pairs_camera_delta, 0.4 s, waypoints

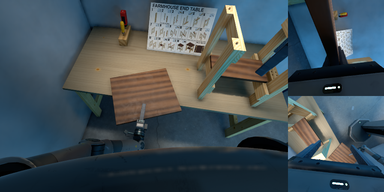R 430 -121 476, 0 47 88, -73 60 -32, 128. L 0 71 961, 15 -87 46, 0 -47 -88, 19. Base. Head -6 62. Camera 891, 0 -47 -88

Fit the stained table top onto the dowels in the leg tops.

R: position x=+0 y=+0 z=+0 | L: position x=+1 y=-24 z=-43 rotation rx=+4.0 ry=+0.0 rz=+0.0 grip=-19 | base forward=+0 left=+0 turn_left=+0.0
